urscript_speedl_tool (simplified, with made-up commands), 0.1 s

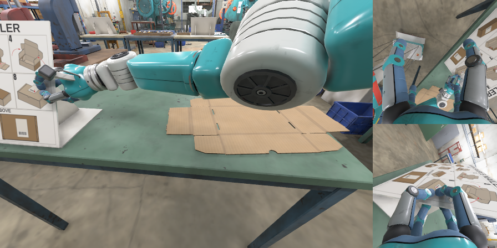R -345 144 319, -98 21 -5, -10 -24 97, 3, tips 0 -9 118, 10 0 119, 0 7 118, -7 0 118. L -430 -52 96, 0 100 0, -97 0 24, 126, tips 0 73 123, 73 0 123, 0 -73 123, -73 0 123. Base. Head -18 38. Camera 273, 0 62 79, 100 0 0

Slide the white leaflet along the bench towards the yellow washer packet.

right: speedl(in_tool([0.000, 0.000, 0.000, 0.00, 0.00, 0.00]), a=5)
right: rq_move(221)
right: set_thumb([0.000, -0.136, 0.045])
right: set_index([0.170, 0.000, 0.075])
right: set_middle([0.000, 0.170, 0.075])
right: set_ring([-0.170, 0.000, 0.075])
left: speedl(in_tool([0.000, 0.000, 0.000, 0.00, 0.00, 0.00]), a=5)
left: rq_move(0)
left: set_thumb([0.000, 0.000, 0.000])
left: set_index([0.000, 0.000, 0.000])
left: set_middle([0.000, 0.000, 0.000])
left: set_ring([0.000, 0.000, 0.000])
set_base([0.000, 0.000, 0.00])
set_head([0.00, 0.00])
